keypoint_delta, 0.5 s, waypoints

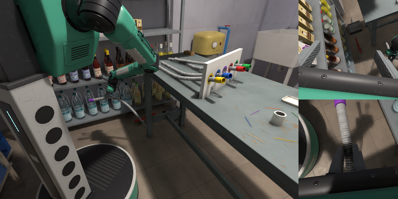R -358 576 1072, -49 87 8, -13 -16 98, 18. L -462 -73 1251, 66 68 32, 3 40 -91, 110. Camera 1148, -2 50 87, 100 3 0

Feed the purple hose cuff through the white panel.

R501394529528500449514510408 L500500500500500500500499500
